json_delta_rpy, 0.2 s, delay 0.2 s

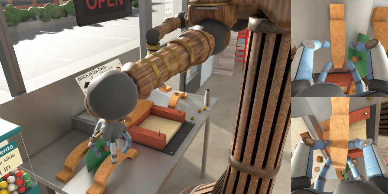R 489 -49 273, 9 0 -100, -49 87 -4, 74, tips 0 -50 178, 45 1 178, 3 44 178, -47 -2 178. L 443 406 123, 8 0 -100, 69 72 6, 92, tips 0 56 179, 56 0 179, 0 -56 179, -56 0 179. Base. Camera -125 1025 787, 47 -77 -43, -86 -50 -4

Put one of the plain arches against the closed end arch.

{"right": {"position": {"x": -2.7, "y": 16.8, "z": -30.6}, "rotation": {"roll": -0.6, "pitch": -0.3, "yaw": 5.2}, "grip": 0.30, "middle": {"middle_x": -1.0, "middle_y": -0.9, "middle_z": 0.0}, "ring": {"ring_x": -1.0, "ring_y": 1.2, "ring_z": 0.0}}, "left": {"position": {"x": 0.0, "y": 0.3, "z": -0.1}}}
